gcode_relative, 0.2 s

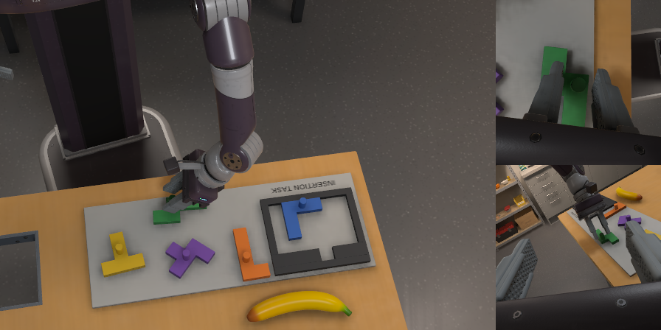R 275 -209 263, 50 86 -14, 84 -52 -18, 94. L 445 49 44, -17 -54 -82, -95 31 0, 32. Camera 1119 -121 1414, -44 21 -87, 34 94 6

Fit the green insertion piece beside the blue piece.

T2 G91 G1 X-0.4 Y0.5 Z0.1 A0.0 B0.0 C0.0 S0.2
